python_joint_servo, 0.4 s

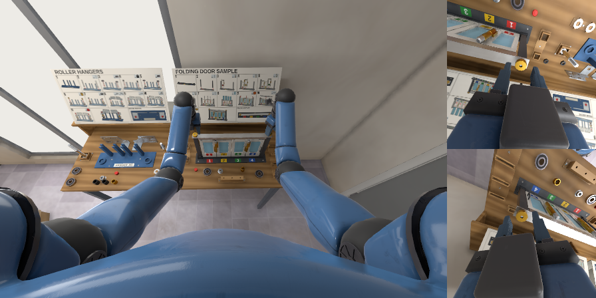R joints 4 35 74 0 -109 140, 634 -255 282, 1 0 -100, -59 81 -1, 44. L joints -6 32 81 0 -108 -170, 628 157 286, 9 -1 -100, -7 100 -2, 44. Torso joints 845. Base. Head 0 58. Camera 100 0 956, 53 0 -85, 0 -100 0
right.servo_j([0.070, 0.618, 1.294, -0.001, -1.898, 2.443])
right.gripper.move(0.044)
left.servo_j([-0.108, 0.556, 1.410, 0.000, -1.877, -2.961])
left.gripper.move(0.044)
torso.move(0.845)
base.move(0.000, 0.000, 0.000)
head.move(-0.001, 1.012)

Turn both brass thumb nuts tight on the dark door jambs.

right.servo_j([0.113, 0.432, 1.646, 0.010, -1.978, 2.406])
left.servo_j([-0.096, 0.306, 1.827, -0.012, -1.838, -2.979])
